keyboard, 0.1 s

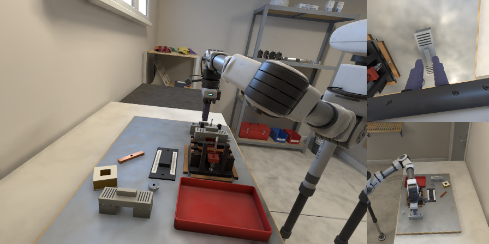R 115 261 717, 0 100 0, 3 0 100, 19. Base. Camera 364, 4 38 93, 99 -10 0

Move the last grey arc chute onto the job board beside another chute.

> r23 s9 z3
